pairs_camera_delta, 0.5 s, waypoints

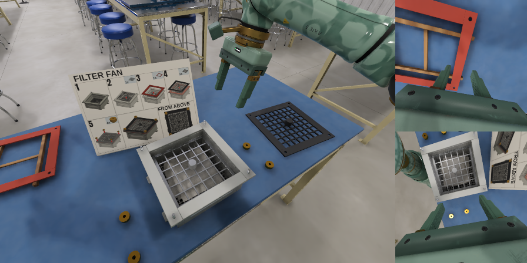R 83 -98 449, -22 76 61, -50 -62 60, 82. L -619 120 505, 0 70 71, 41 65 -64, 47. Base. Head 0 46. Camera 551, 0 -69 -72

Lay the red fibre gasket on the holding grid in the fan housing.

R: position x=+0 y=+0 z=+0 | L: position x=+1 y=+54 z=+58 rotation rx=+0.1 ry=-0.2 rz=-0.1 | base forward=+0 left=+0 turn_left=+0.0
